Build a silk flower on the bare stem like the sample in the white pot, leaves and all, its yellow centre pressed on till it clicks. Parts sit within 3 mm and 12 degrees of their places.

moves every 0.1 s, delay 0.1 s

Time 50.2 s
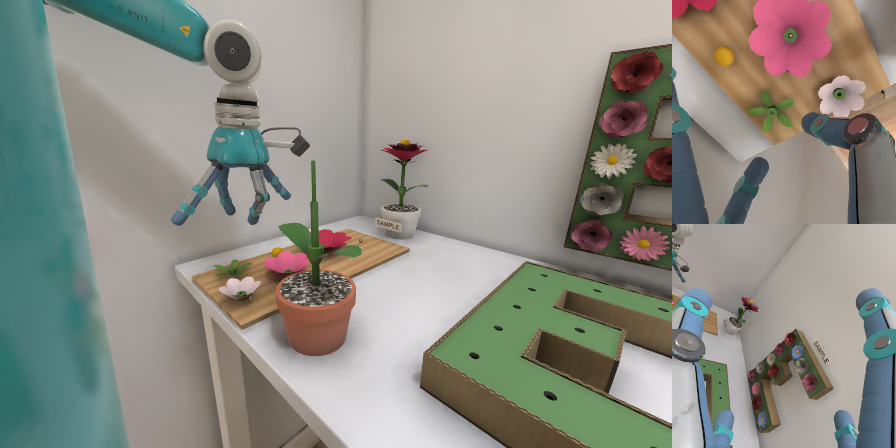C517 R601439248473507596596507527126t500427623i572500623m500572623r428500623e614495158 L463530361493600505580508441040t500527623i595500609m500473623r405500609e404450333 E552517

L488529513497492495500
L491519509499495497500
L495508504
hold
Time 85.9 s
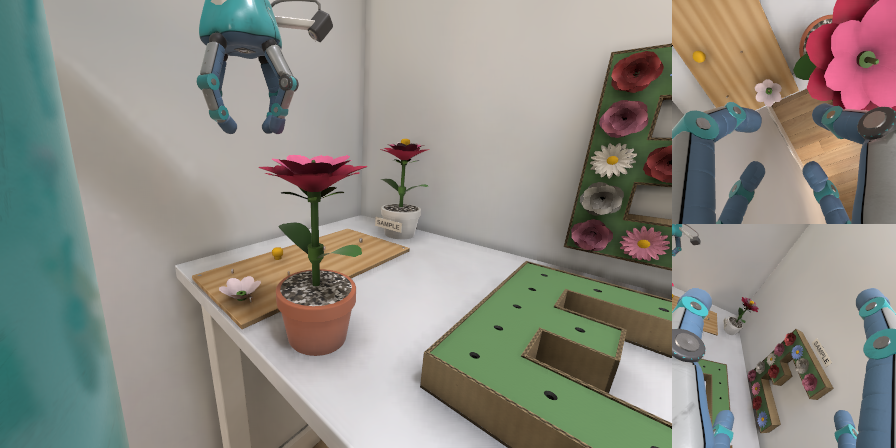C517 R601438248473507596596507527126t500427623i572500623m500572623r428500623e614495158 L474497340501600500592499461061t500539623i536500622m500464623r464500622e401447329 E552517

L486516508501482500500
L488519507501482501500
L491523506500482500500
L493526504500482500500e498502499
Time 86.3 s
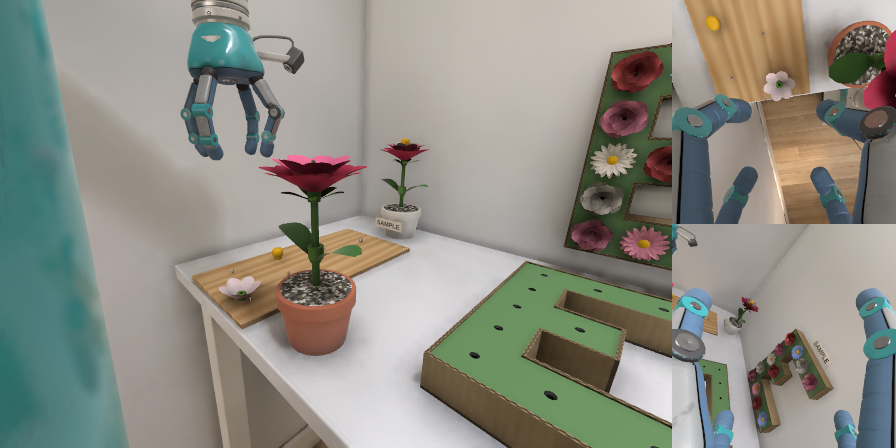C517 R601438248473507596596507527126t500427623i572500623m500572623r428500623e614495158 L469505344500600500599500487067t500540623i540500623m500460623r459500623e398445326 E552517

L496529502500482500500
L498532500500482500500
L499535500500482500500
L499535500501482500500
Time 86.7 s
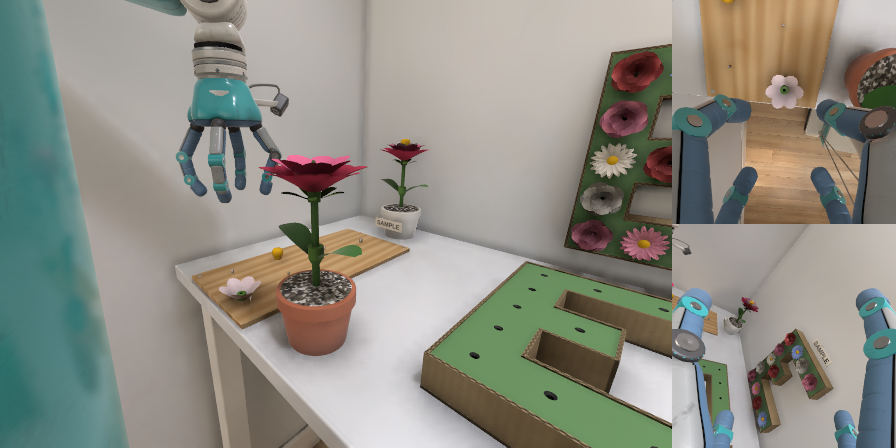C517 R601438248473507596596507527126t500427623i572500623m500572623r428500623e614495158 L467519345500600500599500515067t500540623i540500623m500460623r459500623e400447328 E552517

L499535500501482500500
L500534499500482500500
L500532500500483500500
L499529500501484500500
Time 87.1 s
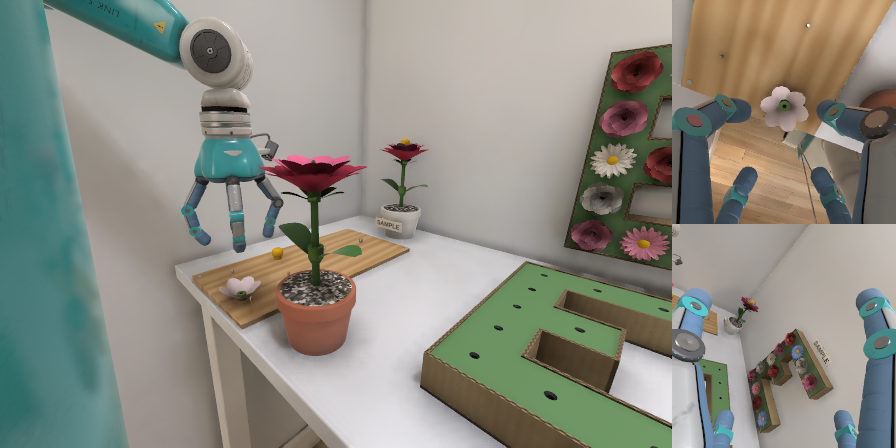C517 R601438248473507596596507527126t500427623i572500623m500572623r428500623e614495158 L467535345500600500591500542067t500540623i540500623m500460623r459500623e404450333 E552517

L499522500501488499500
L499514499500492499500
hold
L500500500
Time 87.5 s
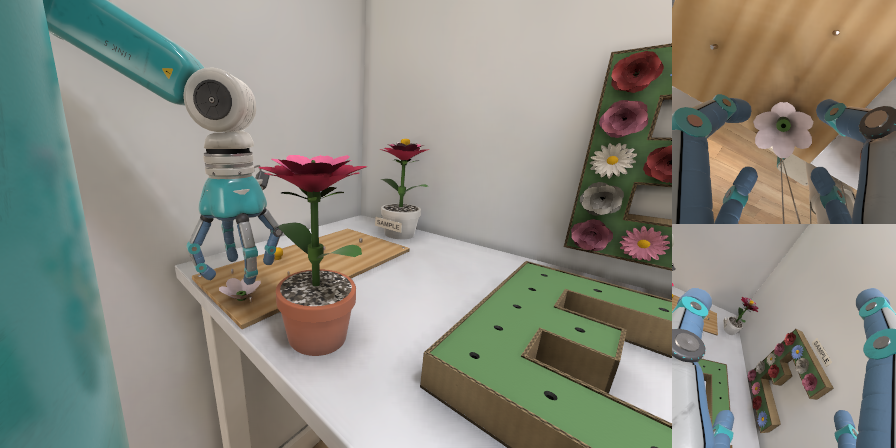C517 R601438248473507596596507527126t500427623i572500623m500572623r428500623e614495158 L467544345500600500583500556067t500540623i540500623m500460623r459500623e406452336 E552517

L500499500
hold
L499500499
L498506498500501501500
L498513496500502501500
